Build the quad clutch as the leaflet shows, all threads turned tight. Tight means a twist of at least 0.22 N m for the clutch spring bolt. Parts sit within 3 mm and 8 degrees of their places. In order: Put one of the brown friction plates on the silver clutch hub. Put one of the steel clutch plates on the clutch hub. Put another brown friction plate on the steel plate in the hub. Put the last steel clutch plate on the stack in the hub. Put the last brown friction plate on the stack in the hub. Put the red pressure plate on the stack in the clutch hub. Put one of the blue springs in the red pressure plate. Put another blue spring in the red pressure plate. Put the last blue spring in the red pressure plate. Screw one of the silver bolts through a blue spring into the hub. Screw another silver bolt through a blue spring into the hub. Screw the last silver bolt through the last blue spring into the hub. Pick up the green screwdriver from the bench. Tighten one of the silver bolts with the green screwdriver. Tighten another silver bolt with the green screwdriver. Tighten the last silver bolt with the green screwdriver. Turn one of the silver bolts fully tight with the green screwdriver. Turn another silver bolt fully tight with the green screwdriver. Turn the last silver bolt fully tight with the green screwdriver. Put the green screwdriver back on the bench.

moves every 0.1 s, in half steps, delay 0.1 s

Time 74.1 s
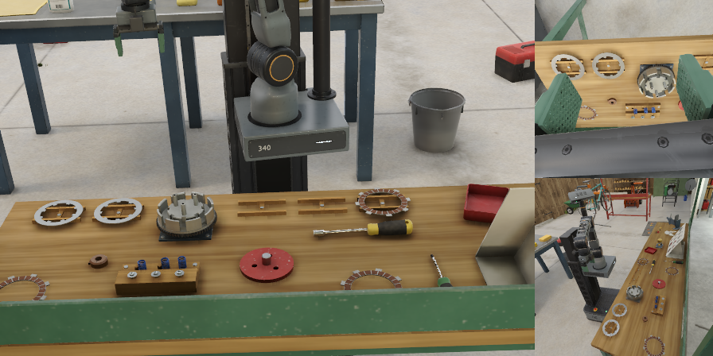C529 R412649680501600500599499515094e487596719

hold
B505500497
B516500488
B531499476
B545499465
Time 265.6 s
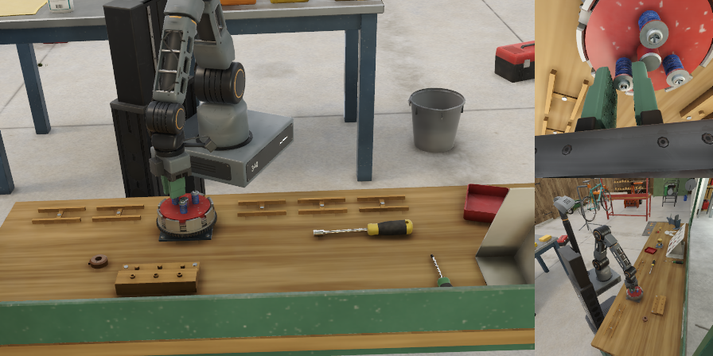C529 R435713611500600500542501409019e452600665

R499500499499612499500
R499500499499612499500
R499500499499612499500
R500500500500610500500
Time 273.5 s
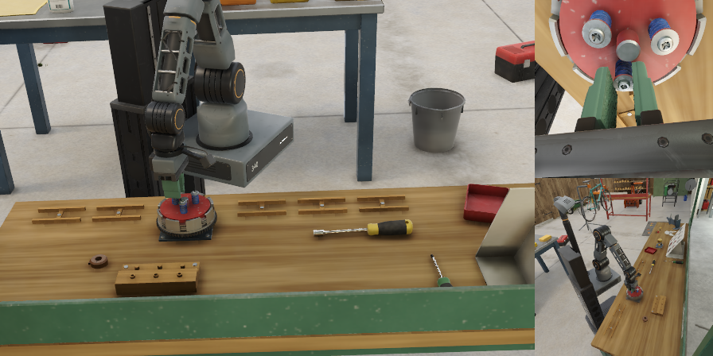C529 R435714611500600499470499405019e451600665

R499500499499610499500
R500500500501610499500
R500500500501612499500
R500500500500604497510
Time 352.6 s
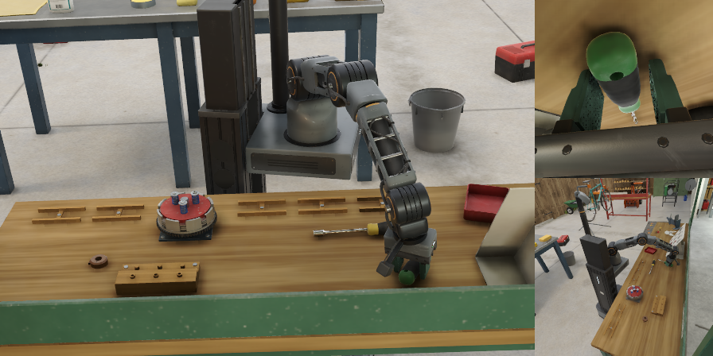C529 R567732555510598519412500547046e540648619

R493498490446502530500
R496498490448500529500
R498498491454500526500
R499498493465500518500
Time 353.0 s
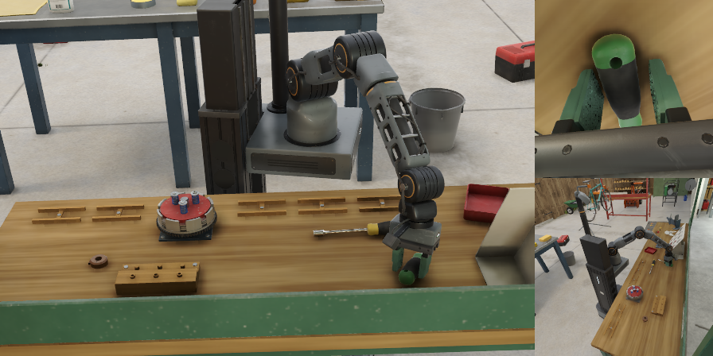C529 R565732552487596476412500548046e546634629

R500498494478500512500
R499498496488502505500
hold
hold
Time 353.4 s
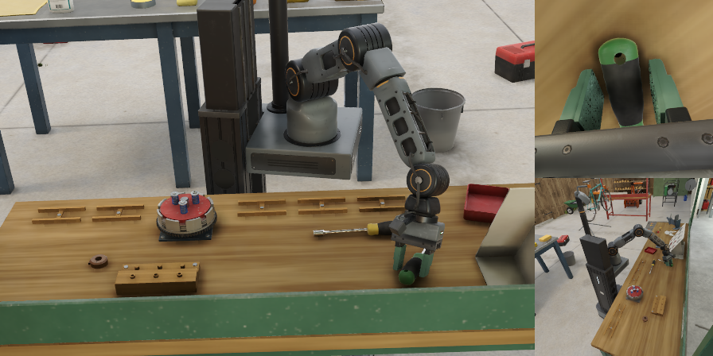C529 R565732551480591463412500548046e548633630

hold
R500500500501500501460
R500500500500500500460
R500500500500500500460
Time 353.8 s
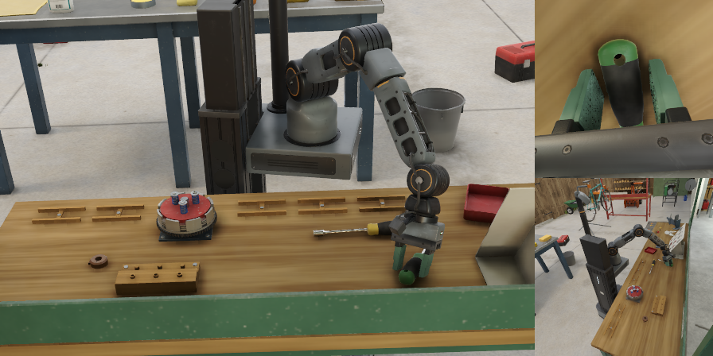C529 R565732551480591463412500548046e548633630

hold
R500500500500500500460
R500500500500500500465
hold
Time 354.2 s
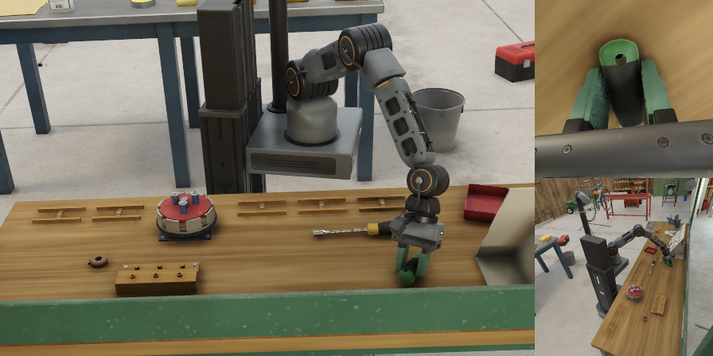C529 R565732551480591463412500548033e548633630

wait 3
R500484500
R501466499500498500500
R506446492500492500500
R514438479500486500500
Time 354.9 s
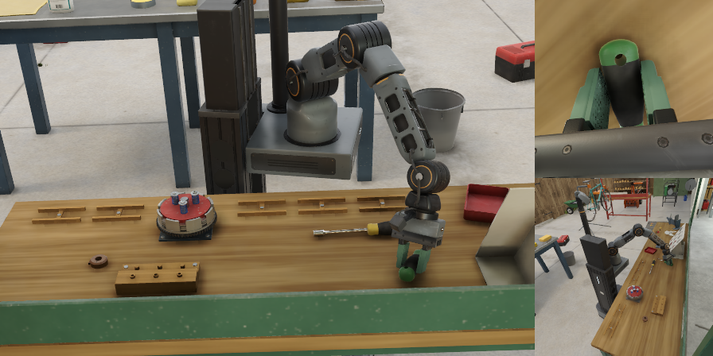C529 R566727551480591463412500547033e547630632

R530450456500472500500
R545468434500460500500
R550484424500454500500
R550490424500452500500
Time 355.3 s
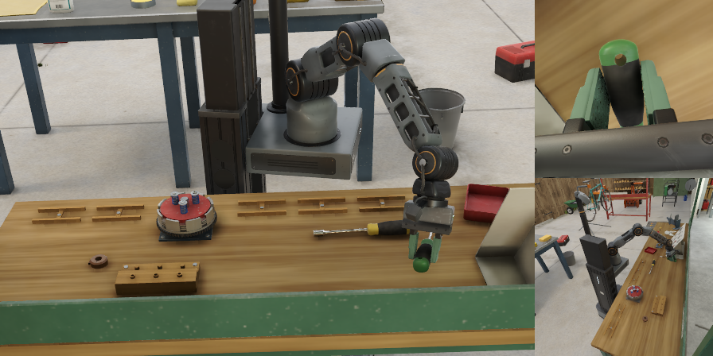C529 R573718540489591460403500526033e548635628

R545504437499458501500
R535522452497468500500
R518542472499482499500
R506554489
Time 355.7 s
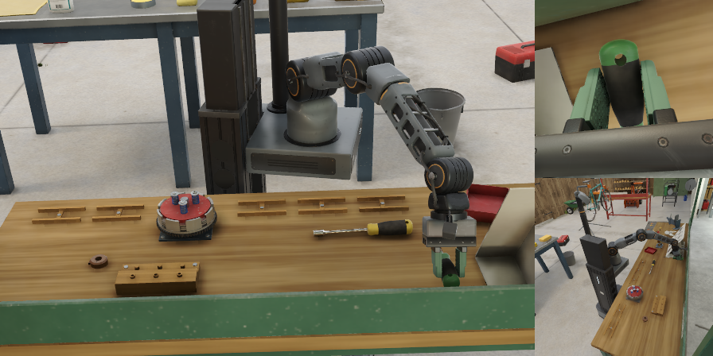C529 R581720528500591458400500499033e549649622

R501548499500498500500
R500536500
R499526501
R500520500500500500513
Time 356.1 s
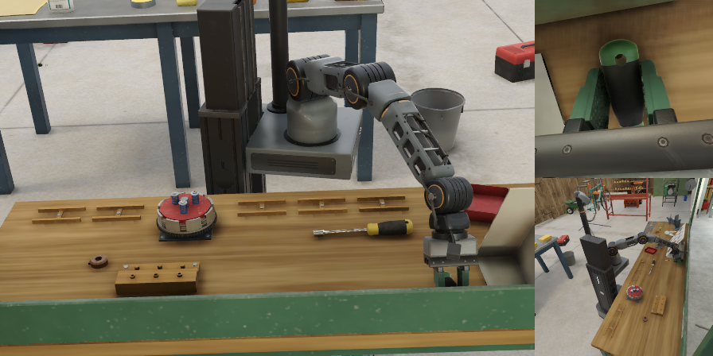C529 R582730527501591458400500497033e550654621

R500510500
hold
hold
hold
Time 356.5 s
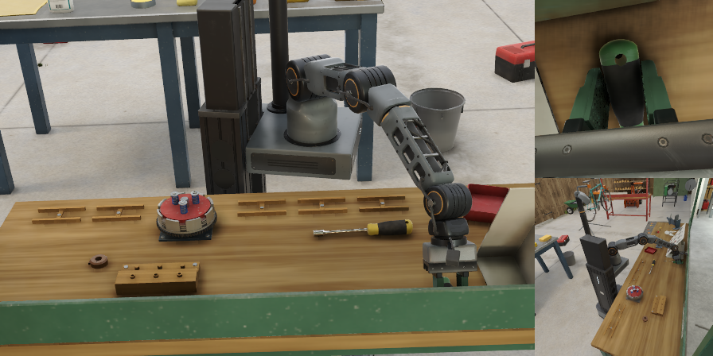C529 R582732527501591458400500497042e550654621

hold
hold
hold
R501486501
R501470501
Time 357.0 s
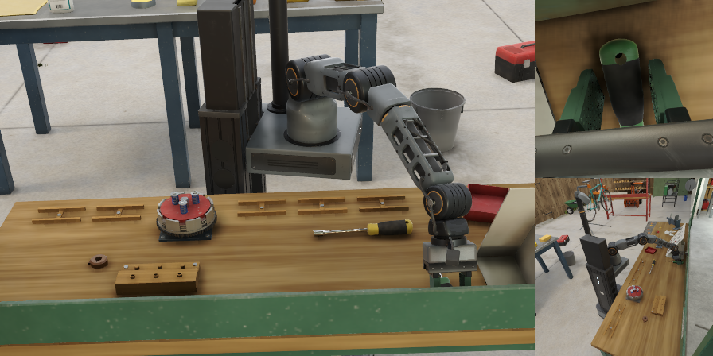C529 R581731527501591458400500497046e550654621

R500450500
R500436500
R500422500
R500416500
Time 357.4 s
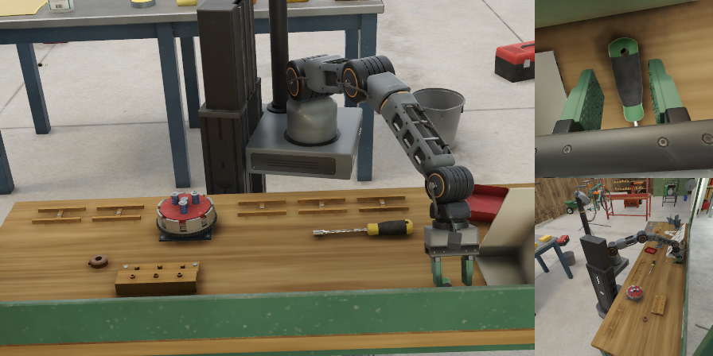C529 R582720527501591458400500497046e549649622

R500424500
R500436500
R500454500
R500468500
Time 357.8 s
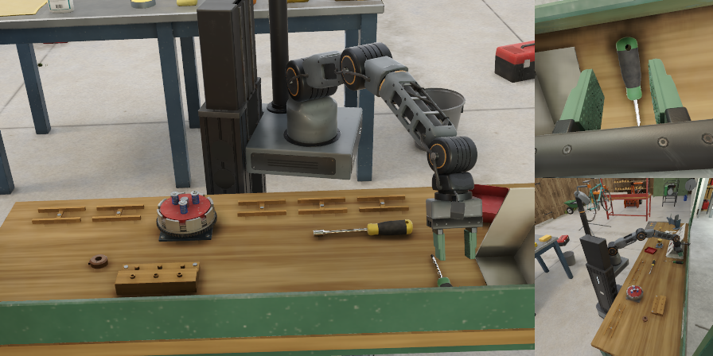C529 R582704527501591458400500497046e548642625

R500484500
hold
hold
hold
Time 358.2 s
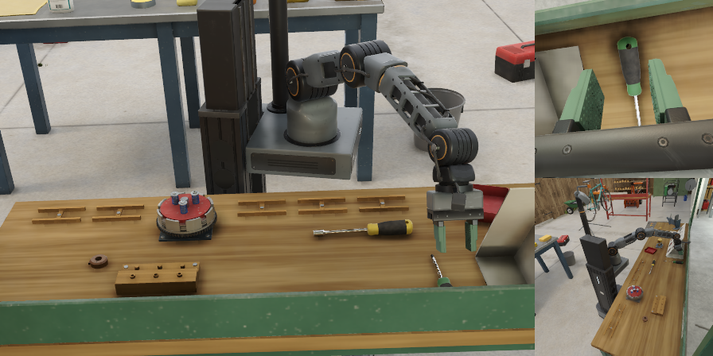C529 R582701527501591458400500497046e548641625

hold
hold
hold
hold
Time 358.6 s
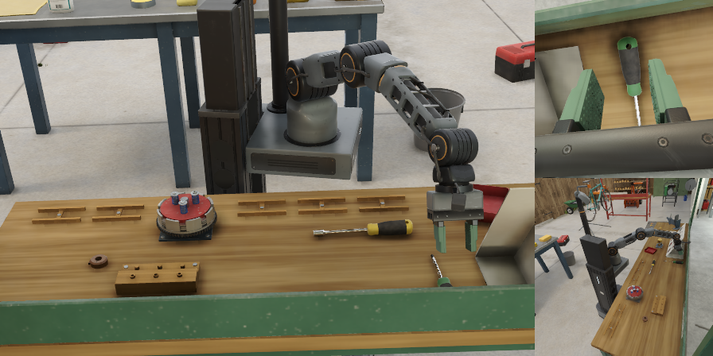C529 R582702527501591458400500497046e548641625

hold
hold
hold
hold
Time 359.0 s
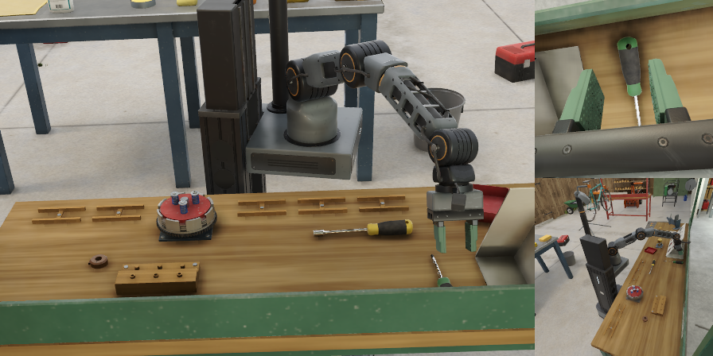C529 R582702527501591458400500497046e548641625

done
